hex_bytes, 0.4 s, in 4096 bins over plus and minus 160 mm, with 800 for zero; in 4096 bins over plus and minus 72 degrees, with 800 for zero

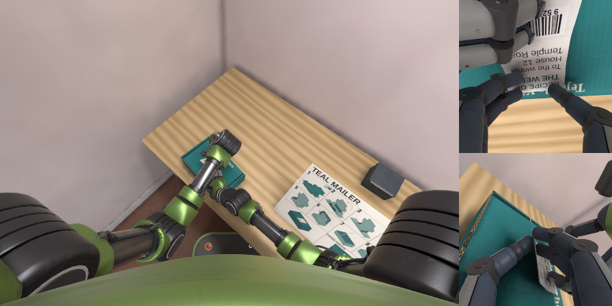R -92 842 347, -39 18 90, 51 -77 37, 0, tips 0 -9 144, 12 5 145, -12 5 145. L -39 859 401, 2 100 -2, -51 3 86, 30, tips 0 24 146, 12 -23 147, -12 -23 147. Base. Head 0 64. Camera 1747, 0 90 44, 100 0 0

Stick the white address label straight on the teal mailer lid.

7FD80E800800800800FFF8007D582080083081980082581780380288D800800800C27800800800800800800800800800800800800800800
